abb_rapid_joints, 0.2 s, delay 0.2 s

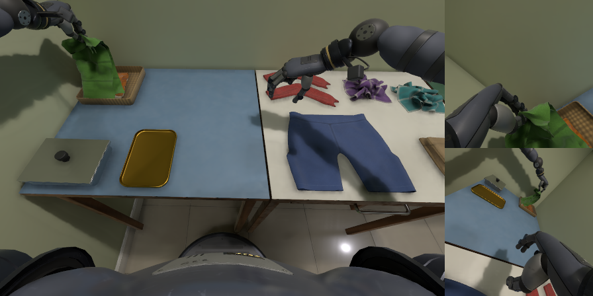R joints 100 54 -105 91 131 -51 -54, 559 -191 123, 4 13 -99, 26 96 14, 60, tips 15 9 124, 24 84 125, 6 84 125, -10 40 66, -22 39 59. L joints 109 54 -117 64 80 -26 24, 755 467 206, 40 9 -91, -91 -2 -41, 0, tips 16 -36 125, 25 -49 125, 7 -47 126, -10 -43 56, -22 -42 51. Torso joints 609. Base. Head 0 57. Camera 120 0 507, 54 0 -84, 0 -100 0
T_ROB_R: MoveAbsJ [99.5,54.4,-105.0,90.7,130.8,-51.0,-54.3], vmax, fine, tool0;
T_ROB_R: g_MoveTo 60.1;
T_ROB_R: Set_thumb [14.6,9.2,124.4];
T_ROB_R: Set_index [23.6,84.3,125.3];
T_ROB_R: Set_middle [6.3,84.3,125.2];
T_ROB_R: Set_ring [-10.0,39.9,66.0];
T_ROB_R: Set_little [-21.5,38.9,59.2];
T_ROB_L: MoveAbsJ [108.9,53.8,-117.5,64.2,79.5,-25.8,24.4], vmax, fine, tool0;
T_ROB_L: g_MoveTo 0.0;
T_ROB_L: Set_thumb [16.5,-35.6,124.6];
T_ROB_L: Set_index [24.9,-48.7,125.1];
T_ROB_L: Set_middle [7.4,-47.2,125.7];
T_ROB_L: Set_ring [-10.5,-43.2,55.8];
T_ROB_L: Set_little [-21.9,-41.6,51.0];
Set_torso [609.0];
Set_base [0.0,0.0,0.0];
Set_head [-0.1,57.3];

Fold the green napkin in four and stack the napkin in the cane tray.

T_ROB_R: g_MoveTo 60.6;
T_ROB_R: Set_thumb [14.8,8.9,124.4];
T_ROB_R: Set_index [23.6,84.5,125.3];
T_ROB_R: Set_middle [6.2,84.4,125.2];
T_ROB_R: Set_ring [-10.1,39.9,66.2];
T_ROB_R: Set_little [-21.1,39.1,59.1];
T_ROB_L: MoveAbsJ [106.4,52.4,-116.7,61.5,79.4,-22.3,24.1], vmax, fine, tool0;
T_ROB_L: g_MoveTo 0.3;
T_ROB_L: Set_thumb [17.5,-60.0,114.8];
T_ROB_L: Set_index [20.6,-38.4,120.4];
T_ROB_L: Set_middle [4.9,-36.5,119.5];
T_ROB_L: Set_ring [-10.7,-43.5,55.5];
T_ROB_L: Set_little [-21.4,-41.6,51.0];
Set_base [-0.2,0.0,0.0];
